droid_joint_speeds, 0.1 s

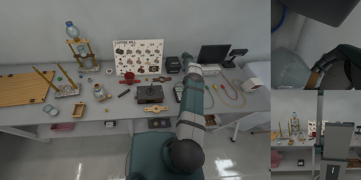R joints 16 83 36 -9 -74, 897 -276 93, 50 -75 -43, 83 56 0, 34, tips 15 22 124, 21 71 125, 4 71 125. Torso joints 629. Base. Head 4 56. Camera 11 178 789, 56 4 -83, 7 -100 0

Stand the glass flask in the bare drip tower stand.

[0.00, -0.11, 0.08, 0.03, 0.00, 0.81, 0.000, 0.016, 0.001, 0.003, -0.009, -0.002, -0.001, -0.010, 0.000, 0.000, 0.000, 0.000, 0.00, 0.00, 0.00]
